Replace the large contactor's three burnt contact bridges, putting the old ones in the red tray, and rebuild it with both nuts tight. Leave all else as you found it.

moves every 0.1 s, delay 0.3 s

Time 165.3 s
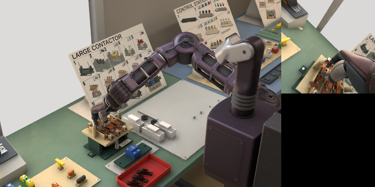C531 R466716559500600502425499567009t513525604i513554606m506538553r491536547l482535543e539648574

Rr500499503l500499503
R500499499m500500505r500498505l501498504
R500493499m500499504r500499503l500500503
R501485499t500497501i500503500m500499504r500500503
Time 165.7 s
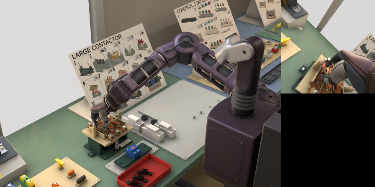C531 R466716559500600502425499567018t513519604i513560606m506538557r491536550l482534546e539648574

R504477500t500486501i500514500r500500502l500500501
R508472501l500500501
R522471507m500500501r500500501e523478509
R538475513r500500501e535477518
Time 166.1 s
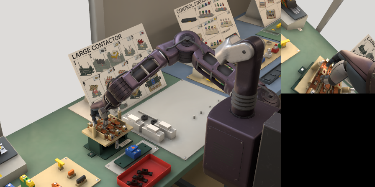C531 R466711560500600502425498567024t513514605i513565606m506537561r491535553l482534548e541646574

R554483519e547480526
R562491521499501500500e554487530
R567500523r500499501e559494530
R568506523e561501528
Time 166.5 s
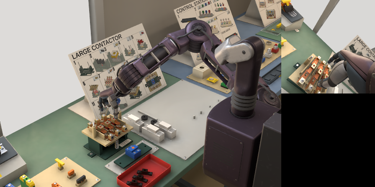C531 R479702564499600502425498567039t513505605i513574606m506537562r491534555l482534549e554638581

R566514523e561509526
R563521522e560517523
R554531518499501498500
R542539514
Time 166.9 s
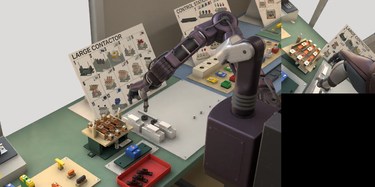C531 R506703573499600501426498567039t513504605i513574606m506537562r491534556l482534549e578637592

R525537508
R512530503
R503517500
R500507499
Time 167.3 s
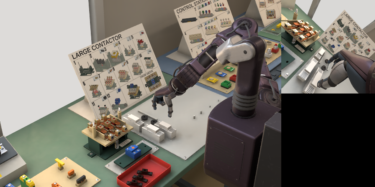C531 R523715579500600500426500568039t513504605i513574606m506537562r491534556l482534549e592645598

hold
hold
hold
hold
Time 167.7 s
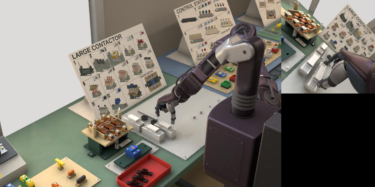C531 R524722580500600500427500568039t513504605i513574606m506537562r491534556l482534549e593651600

hold
R499500499
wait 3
R500507498
R499514498t500503500i500496500l501499501e493508502
R499518499t500509500i500490500e493509503
R499516499500500501500i500490500e496509503
R500510499t500508499i500497499
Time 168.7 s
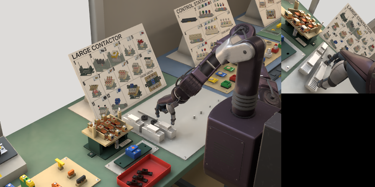C531 R524724580500600500427500568038t513505605i513574606m506537562r491534556l482533549e591653600

Rt500497499i500499499
Rt500503499i501492499m500500499r500500499l500500499
Rt500509499i501484498m500500497r500500497l500500498
Rt500516498i501482497
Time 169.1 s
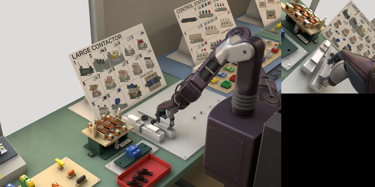C531 R524729580500600500427499568028t513512605i513567605m506537562r492533556l482533550e590655601

R500500498i501485497m500500497l501500498
Rt501520497i502482496m500500497r500500498l501501498
Rr500500498
Rm500500497r500500498l500500498
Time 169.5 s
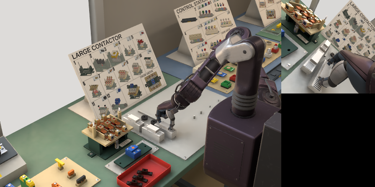C531 R524729580500600500427500568027t513511604i512562605m506537559r492533553l482533548e590655601

Rr500500498l500500498
hold
R500495499m500500498r500500498l500500498
R499486499
R497470498
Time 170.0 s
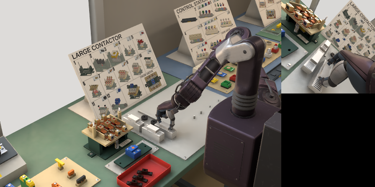C531 R524729580500600500427500568026t513511605i513562605m506537555r492533550l482533545e590655601

R493454496m500501498r500501499l500501499e507470490
R484444493e499462485
R472442489e488461482
R458448484e472465479
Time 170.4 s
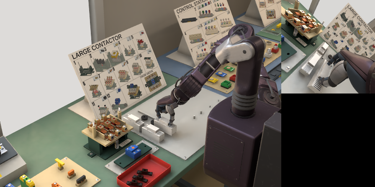C531 R523718579500600500427500568026t513511605i513562605m506537553r492533549l482534544e592648599

R447458480r500501499l500501499e458473478
R440472478e448482477
R436483477e443490475
R434492476e441499473
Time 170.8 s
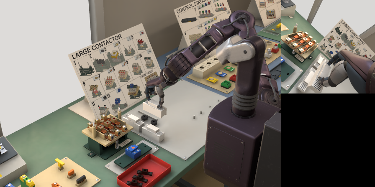C531 R508698574500600500427500568027t513511605i513562605m506538552r492534548l482535543e582634591

R434499475499499501500r499501499e441507471
R439508477e446513473
R449518481e453519476
R464525487e465520483
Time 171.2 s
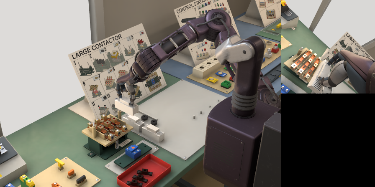C531 R482693565500600499426501568027t513511605i513562605m506538552r492535547l482535542e558633580

R481526494
R494519499
R499510500
R501503499
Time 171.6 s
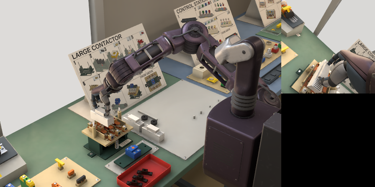C531 R466701559500600499426501567027t513511605i513562605m506538552r491536547l482535542e543640573

hold
hold
hold
hold
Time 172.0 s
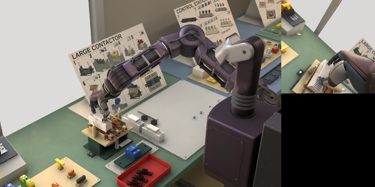C531 R466704560499600499426500567027t513511605i513562605m506538552r491536547l482535542e542641573

hold
hold
hold
R501499499
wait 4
R499500500500501501500
R499502500
R499504499
R500505499
R500505499
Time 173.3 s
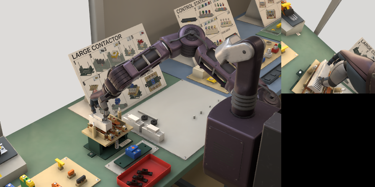C531 R465704560499600499426500568027t513511605i513562605m506538552r491536547l482535542e543641573

R501505499
R501505499
R500505499
R500504499
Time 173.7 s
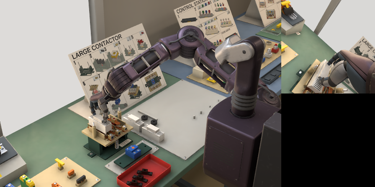C531 R465707560498600499427500568027t513511605i513562605m506538552r491536547l482535542e542643574

R500504498
R501505498
R500505499
R500505499
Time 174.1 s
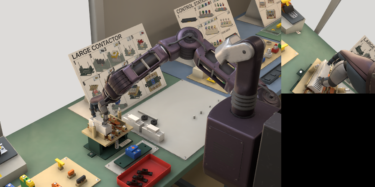C531 R465709560499600499427500568027t513511605i513562605m506538552r491536547l482535542e541644574

R500505499
R501505499
R501503499
hold
